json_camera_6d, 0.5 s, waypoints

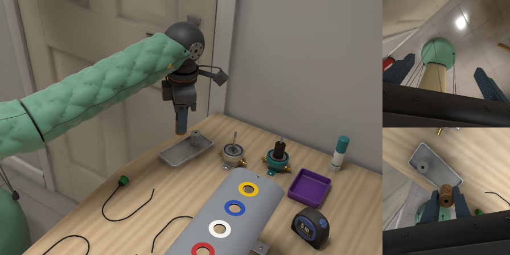R -24 -9 1005, -4 79 61, 16 61 -78, 24. L -449 -424 1093, -4 79 61, 16 61 -78, 110. Camera 710, 4 -79 -61
{"right": {"position": [-0.024, -0.009, 1.005], "rotation": [0.987, -0.065, 0.147, 0.156, 0.608, -0.778], "gripper": 0.024}, "left": {"position": [-0.449, -0.424, 1.093], "rotation": [0.986, -0.062, 0.153, 0.159, 0.606, -0.779], "gripper": 0.110}}

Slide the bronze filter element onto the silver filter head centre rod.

{"right": {"position": [0.078, -0.036, 0.976], "rotation": [0.987, -0.062, 0.150, 0.156, 0.608, -0.778], "gripper": 0.000}, "left": {"position": [-0.448, -0.424, 1.093], "rotation": [0.986, -0.061, 0.153, 0.159, 0.606, -0.779], "gripper": 0.110}}
